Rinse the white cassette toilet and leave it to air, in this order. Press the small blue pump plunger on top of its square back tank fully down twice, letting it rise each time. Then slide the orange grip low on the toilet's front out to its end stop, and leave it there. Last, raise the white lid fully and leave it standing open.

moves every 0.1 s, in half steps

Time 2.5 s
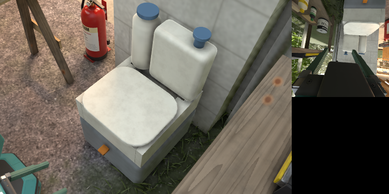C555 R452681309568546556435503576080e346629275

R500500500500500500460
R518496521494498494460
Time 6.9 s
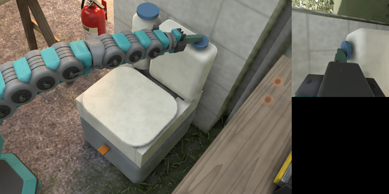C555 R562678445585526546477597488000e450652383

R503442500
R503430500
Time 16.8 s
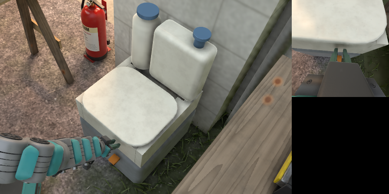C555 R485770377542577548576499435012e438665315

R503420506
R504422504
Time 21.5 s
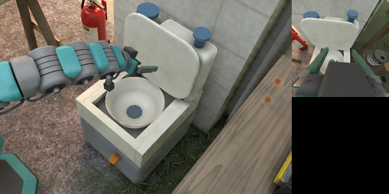C555 R509673406551563559576499435080e421620333

hold
hold
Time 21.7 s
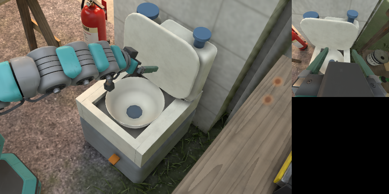C555 R509673406551563559576499435080e421620333

hold
hold
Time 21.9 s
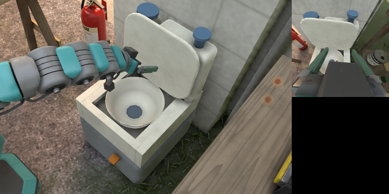C555 R509673406551563559576499435080e421620333

hold
hold
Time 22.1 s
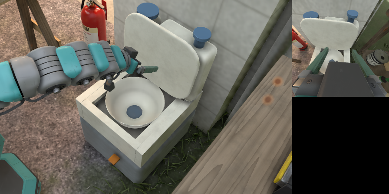C555 R509673406551563559576499435080e421620333

hold
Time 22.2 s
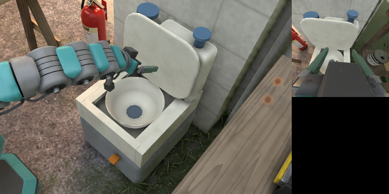C555 R509673406551563559576499435080e421620333

hold
hold
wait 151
done
